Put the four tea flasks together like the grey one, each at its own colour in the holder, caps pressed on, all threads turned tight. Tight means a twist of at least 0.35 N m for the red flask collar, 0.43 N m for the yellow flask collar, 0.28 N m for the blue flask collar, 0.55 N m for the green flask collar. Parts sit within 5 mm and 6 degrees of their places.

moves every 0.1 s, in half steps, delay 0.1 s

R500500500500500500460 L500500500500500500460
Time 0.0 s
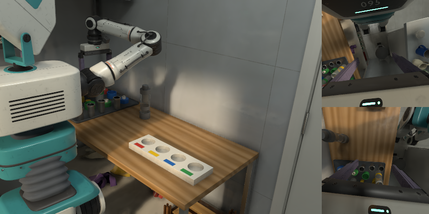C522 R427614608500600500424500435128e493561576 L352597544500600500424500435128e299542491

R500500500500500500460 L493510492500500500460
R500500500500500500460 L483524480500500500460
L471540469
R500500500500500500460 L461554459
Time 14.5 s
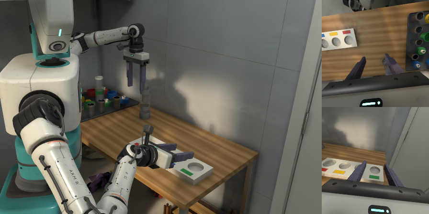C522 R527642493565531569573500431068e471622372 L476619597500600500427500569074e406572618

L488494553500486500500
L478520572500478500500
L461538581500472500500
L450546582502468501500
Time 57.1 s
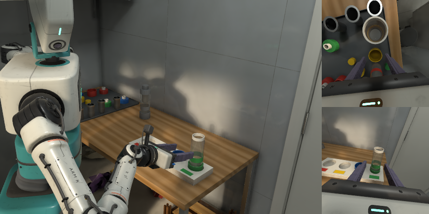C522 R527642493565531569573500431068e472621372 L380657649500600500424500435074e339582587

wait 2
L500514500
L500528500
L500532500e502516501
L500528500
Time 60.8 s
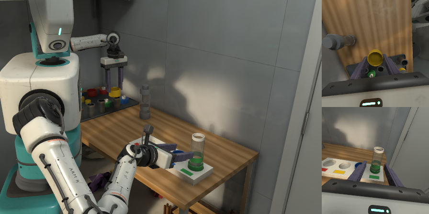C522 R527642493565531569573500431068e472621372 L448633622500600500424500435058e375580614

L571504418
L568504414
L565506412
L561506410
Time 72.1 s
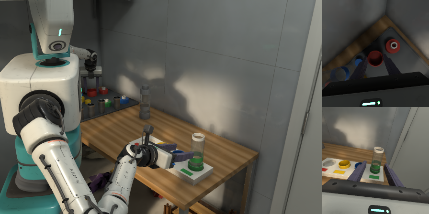C522 R527642493565531569573500431068e472621372 L398665707492594534598500522058e380581616

L538444459500514500500
L551444441498520499500
L558450429498524499500
L562456422498524499500
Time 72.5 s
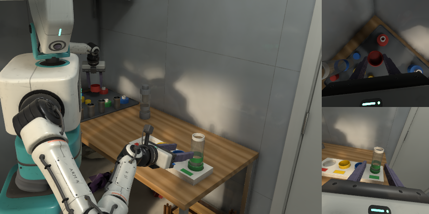C522 R527642493565531569573500431068e472621372 L407653697496594535599500510058e370578612

L562464417498526499500
L562472413498526499500e471490482
L561478410497528501500e476496485
L561480410497528501500
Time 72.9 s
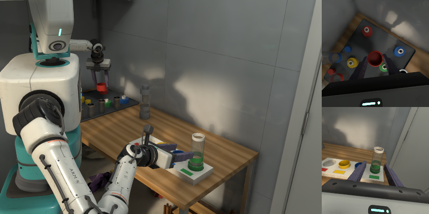C522 R527642493565531569573500431068e472621372 L421645678503594535600500491058e362574608

L560484407498530499500
L559486405498530499500
L558488404497530501500
L558492404497530501500e502502501
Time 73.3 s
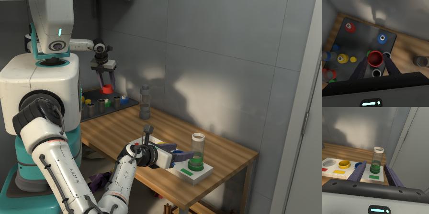C522 R527642493565531569573500431068e472621372 L434641658510594534595500469058e358572605

L556496403498530499500e501510503
L556496403498532499500
L556496403498532499500
L554498402497530501500
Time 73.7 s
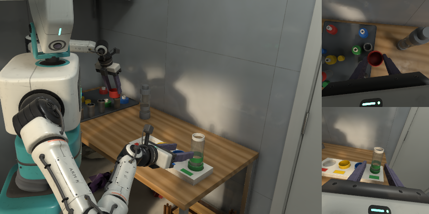C522 R527642493565531569573500431068e472621372 L446640637518594530585500448058e359573606

L552498401497530501500
L551500403498532499500
L553500404498532499500
L554500402498530499500e559526529
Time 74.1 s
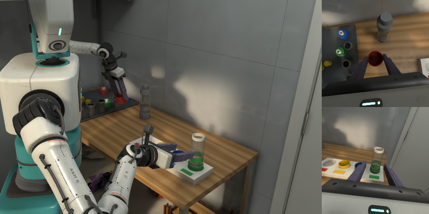C522 R527642493565531569573500431068e472621372 L457640616524594525571500430058e365574610

L554502402500530500500
L553502404500530500500
L551502403498528499500
L552504401498528499500
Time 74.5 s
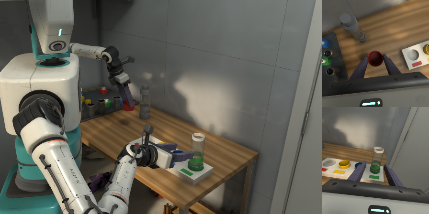C522 R527642493565531569573500431068e472621372 L469640594529594519553501415058e380580616

L554506402500528500500
L555506405500526500500
L557510406500524500500
L556514407498524499500e613526483
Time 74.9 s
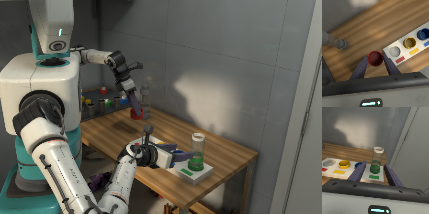C522 R527642493565531569573500431068e472621372 L480641573532594513535501406058e405588619

L552520414498522499500
L548526426498520499500
L536538444500514500500
L522544467
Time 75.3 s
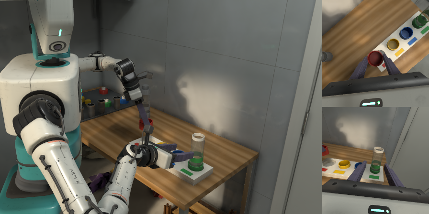C522 R527642493565531569573500431068e472621372 L491646555533594507520500402058e427594614

L513536484498502499500
L506528494
L501514498
hold
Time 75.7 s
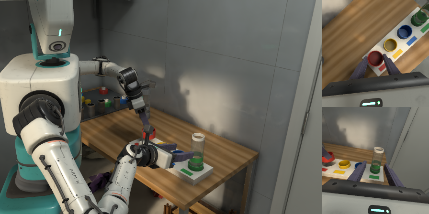C522 R527642493565531569573500431068e472621372 L494654552533594506519500402058e432598611

L500500500
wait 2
L499510502
L499520502
L500522500
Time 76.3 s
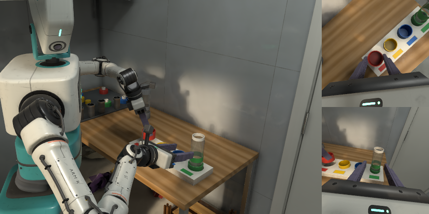C522 R527642493565531569573500431068e472621372 L494655552534594506519500402058e432599611

L500520500
L500520500
L500520500
L500520500
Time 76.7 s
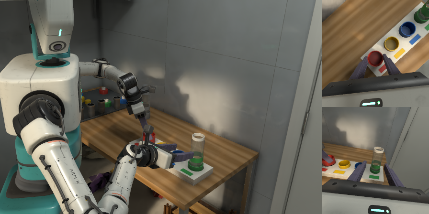C522 R527642493565531569573500431068e472621372 L494659552533594506519500402058e431601611

L498518499
L500514500
L500510500
hold
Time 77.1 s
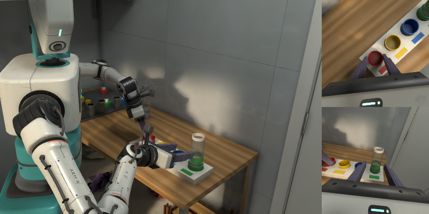C522 R527642493565531569573500431068e472621372 L494663552534594506519500402058e430602611

hold
L500502500500500500516
hold
hold
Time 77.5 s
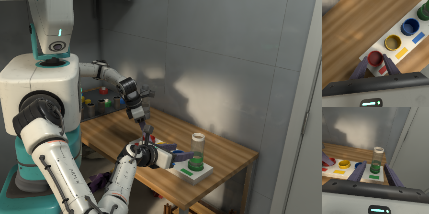C522 R527642493565531569573500431068e472621372 L494664552534594507519500402059e430603611

hold
hold
hold
L499474502500498500500
L496448507500496500500
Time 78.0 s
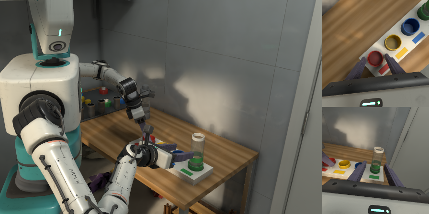C522 R527642493565531569573500431068e472621372 L494664552533594506519500402074e430603611

L490434515500492500500
L483432527499490502500
L470438548499486502500
L456448565501484503500e433456528
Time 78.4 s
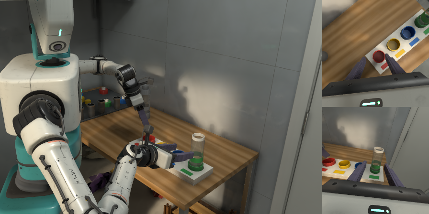C522 R527642493565531569573500431068e472621372 L491649557533594508525500403074e429597613

L444460577501482503500
L438468583499482502500
L435476585499480502500
L432482586501478503497
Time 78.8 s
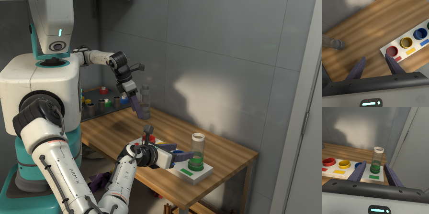C522 R527642493565531569573500431068e472621372 L479641574531594512538499408074e409588619

L430484585501478503500
L427484583499480502500
L427484583499478502500
L427482583501478503500
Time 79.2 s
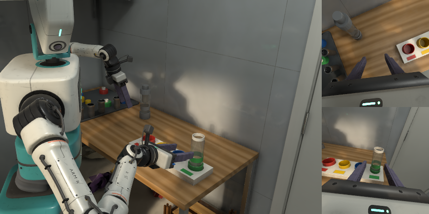C522 R527642493565531569573500431068e472621372 L463637593527595516552499415071e381580616

L426482581500478504500e407476453
L424482580498476504497e413486450
L424482580499476502500e422490447
L424482580499476502500e434494449
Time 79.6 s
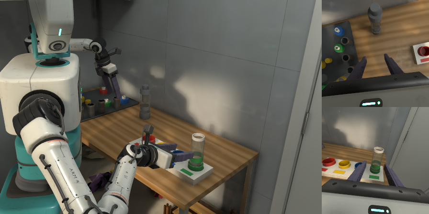C522 R527642493565531569573500431068e472621372 L447633610523595519566499425068e359575606

L424482580499476502500
L425480578501476503500
L423480577501478503500
L423480577499478502500
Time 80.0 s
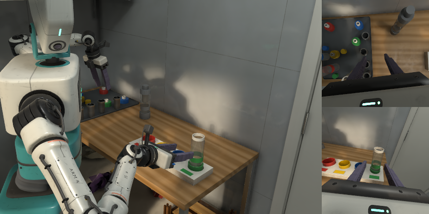C522 R527642493565531569573500431068e472621372 L430629627518596522578500438068e346573595

L422482579499476502500e483502480
L422482579499476502500
L425482578499478502500
L423482577499478502500
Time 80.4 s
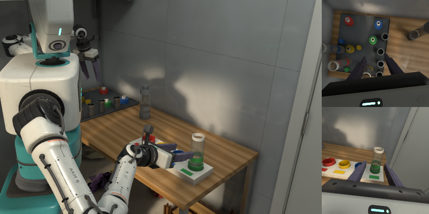C522 R527642493565531569573500431068e472621372 L413625645514596523588499452068e342573590

L425484578501478503500
L424486580501478503500e507500508
L424488580499480502500
L426490581499480502500
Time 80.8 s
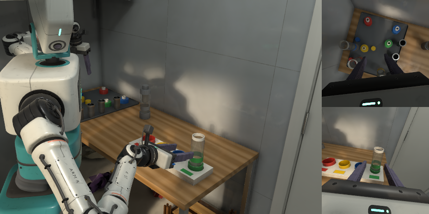C522 R527642493565531569573500431068e472621372 L396621662509597524595499467068e342571590

L426494581501480503500
L428500580501482503500
L434508578502484501500
L441516573502486501500
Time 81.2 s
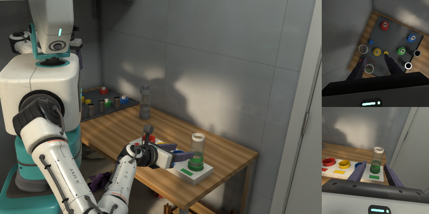C522 R527642493565531569573500431068e472621372 L380620679505597524598499481068e347570595

L454524562501490503500e536512535
L467530546501494503500e530516529
L483530527e515516515
L493524512
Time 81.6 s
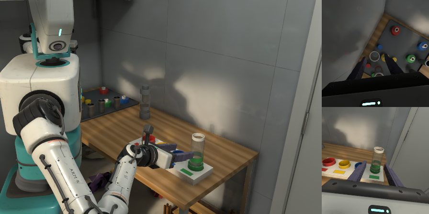C522 R527642493565531569573500431068e472621372 L371626691503597523599500487068e354572602

L499514506
hold
hold
hold
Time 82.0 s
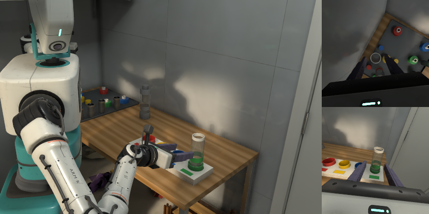C522 R527642493565531569573500431068e472621372 L370629692503597524599500487068e355574603

hold
L500520500
L501540503
L501558503
L502570501
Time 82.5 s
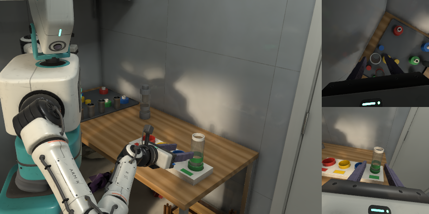C522 R527642493565531569573500431068e472621372 L370633692503597524599501487068e354575603

L500572500
L500566500
L501554498
L501542498
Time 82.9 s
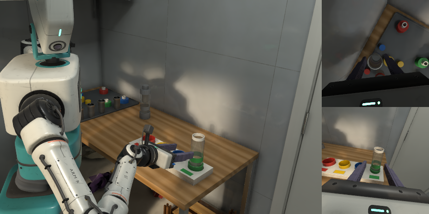C522 R527642493565531569573500431068e472621372 L371648692503597524599500487068e354579603

L500522500
hold
L500500500
L500500500500500500471e498510499
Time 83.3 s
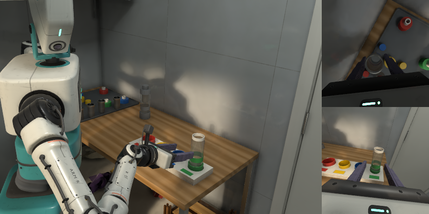C522 R527642493565531569573500431068e472621372 L371654692503597524599500487068e354581603

Le498510499
hold
hold
hold
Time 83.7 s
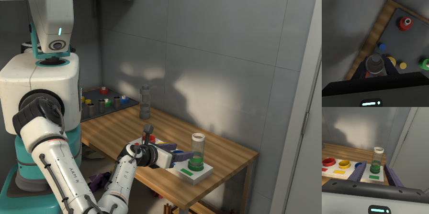C522 R527642493565531569573500431068e472621372 L371654692503597524599500487051e354582603

hold
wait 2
L502476496500502500500
L506450492
L517436480500506500500
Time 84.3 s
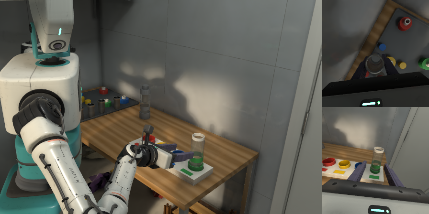C522 R527642493565531569573500431068e472621372 L371652692503597524599500487051e353581602

L531436467500508500500
L546442452500510500500
L559448441498512499500
L569456430498514499500e476490473
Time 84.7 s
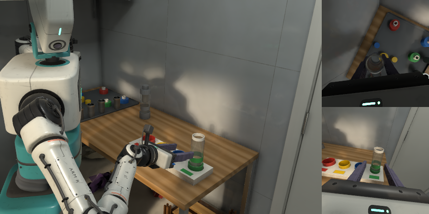C522 R527642493565531569573500431068e472621372 L377638685504597524598501481051e349575598

L574464424498516499500
L576472420498516499500
L578478417498516499500
L579482415498516499500e490498488
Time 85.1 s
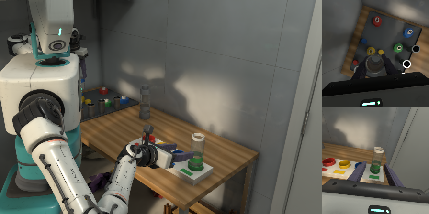C522 R527642493565531569573500431068e472621372 L393630669506597524596501471051e344572593

L579484415498518499500e497502496
L581488416499518497500e504502505
L582492414496518498500
L582492414496518498500
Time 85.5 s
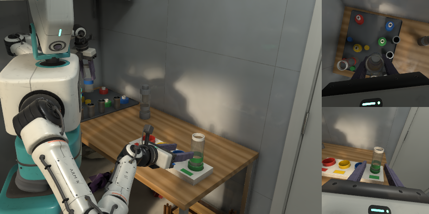C522 R527642493565531569573500431068e472621372 L410627651509597523591501459051e343572591

L582494414498518499500
L582494414498518499500e527504530
L579496415498518499500e537510538
L579496415498520499500
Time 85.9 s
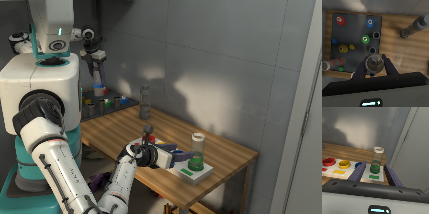C522 R527642493565531569573500431068e472621372 L427625632512597521585501447051e348571596

L579496415498520499500
L579498415498518499500
L580498413498518499500
L579498415500520500500
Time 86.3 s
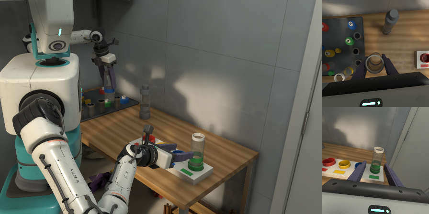C522 R527642493565531569573500431068e472621372 L444624613515597519576500435051e360573606

L579498415500520500500
L577500414498518499500
L579500415498518499500
L579498415500518500500e650544516
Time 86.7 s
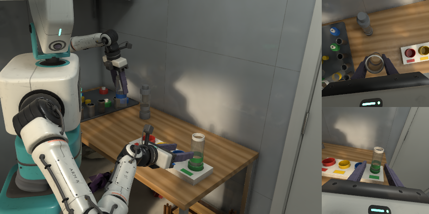C522 R527642493565531569573500431068e472621372 L461624594518597516566501425051e386580617

L578498412500518500500e649534497
L579498411499518497500e633510484
L578500412498518499500e614482477
Re496496500 L577500414498518499500e602460470
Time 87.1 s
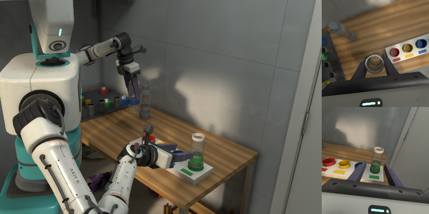C522 R527642493565531569573500431068e472621372 L478624575520597514556501417051e418587617

L576500411498518499500e592454463
L577502414499518497500e590462455
L577500414499518497500
L578502412498516499500
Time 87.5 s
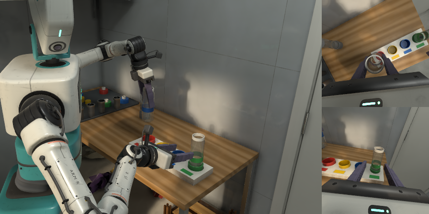C522 R527642493565531569573500431068e472622372 L495624557521597511545501410051e440578609

L576508411498516499500
L575510413499516497500
L574512415499514497500
L568520423498512499500
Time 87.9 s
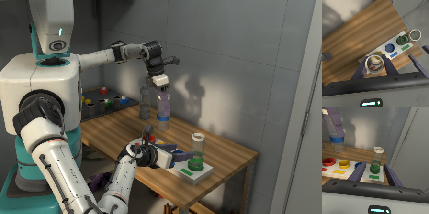C522 R527642493565531569573500431068e472621372 L512625538522597509534501406051e459577594

L560528434498512499500
L546536452
L528542468498504499500
L516538483
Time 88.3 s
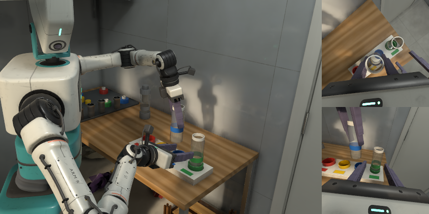C522 R527642493565531569573500431068e472621372 L524631523523597508527501404051e469579580

L507530495498502499500
L501516498
hold
hold
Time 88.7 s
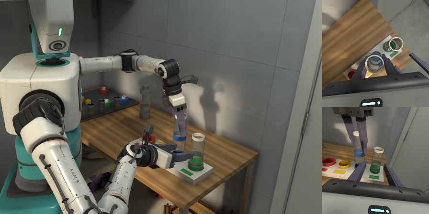C522 R527642493565531569573500431068e472621372 L526638521523597506525500403051e470582579

L500498500
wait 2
L500510500
L500524500
L500528500
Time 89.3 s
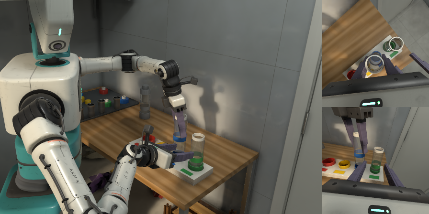C522 R527642493565531569573500431068e472621372 L526639521523597506525500403051e470583579

L500524500
L500524500
L500524500
L500526500
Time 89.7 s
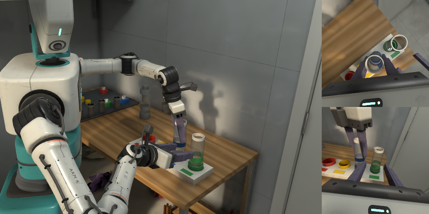C522 R527642493565531569573500431068e472621372 L527645521523597506525500403051e470586579

L498530499
L500526500
L500518500
L499510502
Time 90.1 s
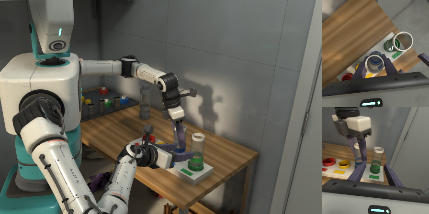C522 R527642493565531569573500431068e472621372 L527651521523597506525500403051e469589579

hold
hold
L500502500500500500515
hold
hold
